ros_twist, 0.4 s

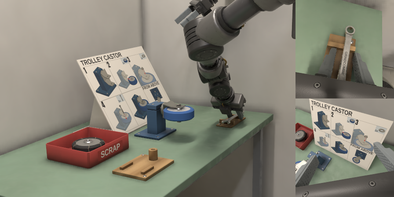R 604 -262 369, 66 39 -63, 54 -84 5, 110. L 395 -263 25, -8 -70 -71, -99 11 0, 34. Base. Camera -53 1321 472, 44 -87 -22, -89 -45 -4

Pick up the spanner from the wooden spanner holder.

right_twist: {linear: {x: 0.000, y: 0.000, z: 0.000}, angular: {x: 0.00, y: 0.00, z: 0.00}}
right_gripper: {position: 0.110}
left_twist: {linear: {x: 0.000, y: 0.000, z: -0.001}, angular: {x: 0.00, y: 0.00, z: 0.00}}
left_gripper: {position: 0.000}
cmd_vel: {linear: {x: 0.000, y: 0.000}, angular: {z: 0.000}}
